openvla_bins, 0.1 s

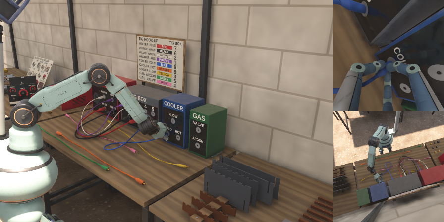R -13 130 1790, 34 22 91, 93 -20 -30, 11, tips 0 -17 145, 5 0 139, -17 7 145. Base. Camera 782, 1 -94 -33

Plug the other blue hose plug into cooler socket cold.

127 128 126 128 128 128 0 128 124 130 129 129 128 122 130 130 128 128 128
